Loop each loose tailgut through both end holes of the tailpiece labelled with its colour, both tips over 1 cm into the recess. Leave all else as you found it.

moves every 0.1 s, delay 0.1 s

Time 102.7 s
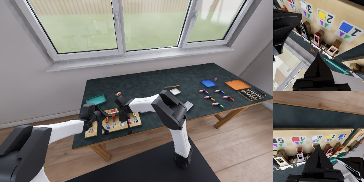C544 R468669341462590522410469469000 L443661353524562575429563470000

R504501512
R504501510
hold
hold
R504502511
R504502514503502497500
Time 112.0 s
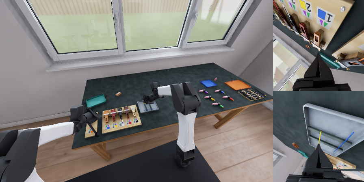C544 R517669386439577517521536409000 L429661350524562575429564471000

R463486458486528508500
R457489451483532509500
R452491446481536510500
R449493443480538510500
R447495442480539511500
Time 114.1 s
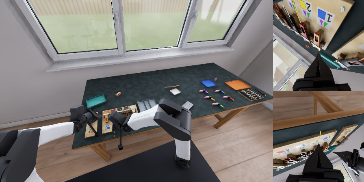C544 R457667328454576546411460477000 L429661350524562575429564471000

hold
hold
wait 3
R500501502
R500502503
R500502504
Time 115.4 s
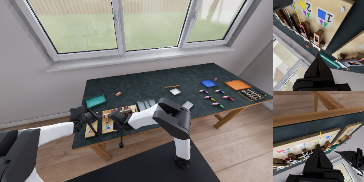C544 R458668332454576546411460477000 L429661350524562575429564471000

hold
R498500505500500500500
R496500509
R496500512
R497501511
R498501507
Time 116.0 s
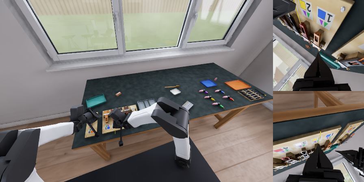C544 R457668335454575546411460477000 L429661350524562575429564471000

R499501503
hold
hold
R501501500500500500514
hold
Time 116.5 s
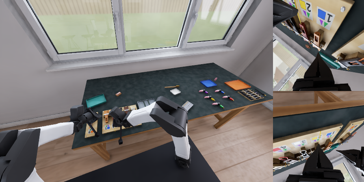C544 R456668337454575547411460477000 L429661350524562575429564471000

hold
R500500500
hold
R500498498
R500496497500498500500
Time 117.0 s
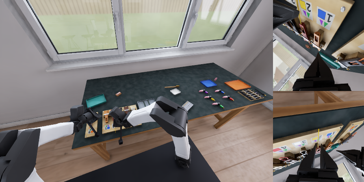C544 R456669336454575547411460477014 L429661350524562575429564471000

R501495498503491499500
R501496497506481497500
R501496497509473495500
R500496497511467495500
R500497496513461494500
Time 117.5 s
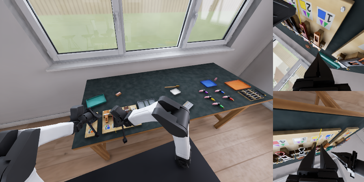C544 R457667335446574540419466453014 L429661350524562575429564471000

R500497495513458494500
R500497495514455493500
R500498494515452493500
R501499493516449492500
R501499492517448492500
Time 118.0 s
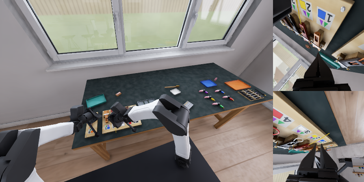C544 R457666333435575513469490405014 L429661350524562575429564471000

R501499492517447492500
R501500492516447492500
R501501492516448492500
R501501492516449492500
R502501494515452493500
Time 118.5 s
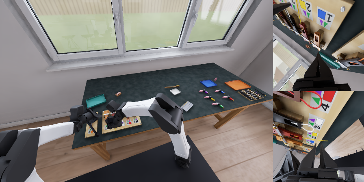C544 R457666329449584483551514415014 L429661350524562575429564471000

R502502495514454493500
R502502496513459493500
R501502496512462494500
R501503497510467495500
R501504498508473496500
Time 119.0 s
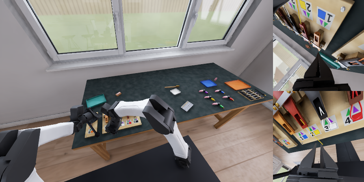C544 R458667327474593476594519471014 L429661350524562575429564471000

R500503499505483497500
hold
R500500500501498499500
hold
hold
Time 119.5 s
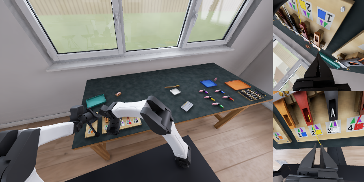C544 R458667327482596477598516491014 L429661350524562575429564471000

R501507501500502500500
R501512502499504501500
R500513501
R498509500
R499505500500500500500
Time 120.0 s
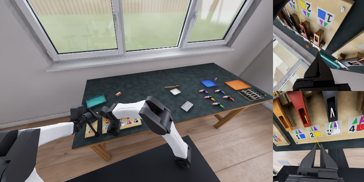C544 R458671327480595477598517488014 L429661350524562575429564471000

hold
hold
R500501500500500500497
R500501500500500500496
hold
R500501500500500500497
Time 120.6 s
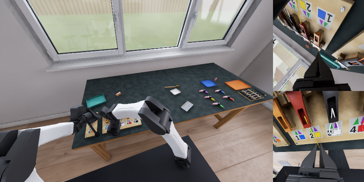C544 R458671327480595477598517488010 L429661350524562575429564471000

hold
R501501500499500499497
hold
R501501499
R501501499500501500500
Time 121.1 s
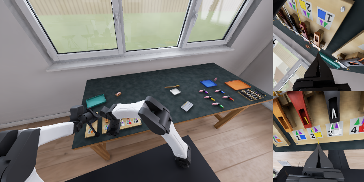C544 R458671327480595477598517488000 L429661350524562575429564471000

R499498500498508502500
R497496500495516503500
R494495499493522504500
R493495500492525505500
R492495500491529506500
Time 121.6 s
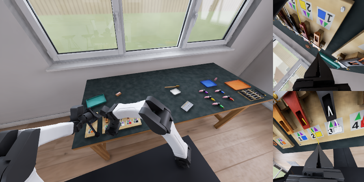C544 R456670327473593476594520472000 L429661350524562575429564471000

R491495501489531506500
R491496502488534506500
R492496503487536506500
R493496504486538505500
R494496506485539504500
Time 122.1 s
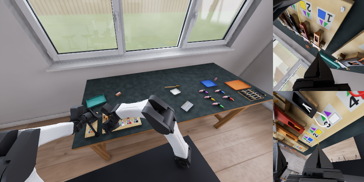C544 R452668328452586481565520427000 L429661350524562575429564471000

R496498507484540504500
R498499507483541503500
R501501507483541502500
R503501508483541501500
R505502508483541499500
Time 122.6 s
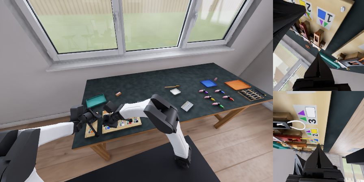C544 R449667331438578495507500400000 L429661350524562575429564471000

R506503507484540497500
R507503506484539495500
R508503506485538493500
R510504505485536492500
R512505504486534491500
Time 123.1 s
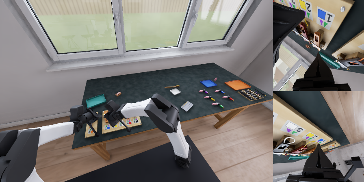C544 R451667334443581513448476418000 L429661350524562575429564471000

R513506503488532491500
R514506502489529491500
R515506502491526492500
R514505501493522492500
R512505501495514493500
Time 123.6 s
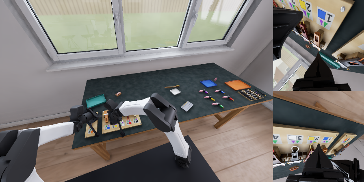C544 R453668336458588521415469458000 L429661350524562575429564471000

hold
hold
R509504499
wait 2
R507501499501500496500
R506499499503499497500
R507500502503499497500
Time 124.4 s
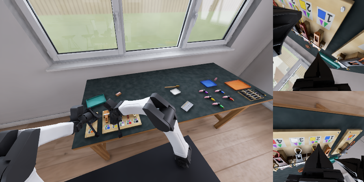C544 R454668336462590522410470469000 L429661350524562575429564471000

R507503506502500497500
R507504505
hold
hold
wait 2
R506504505501501497500
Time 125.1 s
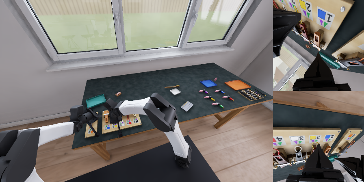C544 R454668337462589524410471467000 L429661350524562575429564471000

R506504509
R506504509502501497500
R506503509
R505502511503501498500
R504501514504502498500
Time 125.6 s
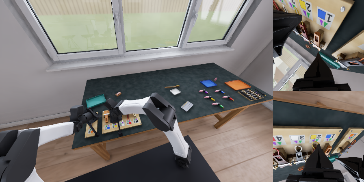C544 R454668339462589524410471468000 L429661350524562575429564471000

R504501513505502498500
hold
hold
hold
R505501512504501498500
R505502515
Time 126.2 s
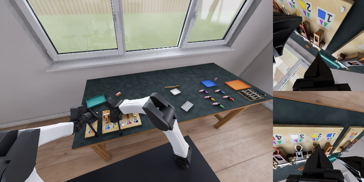C544 R454668340462589524410471468000 L429661350524562575429564471000

R503501518
R502500519506502498500
R503500517
R504500515
hold
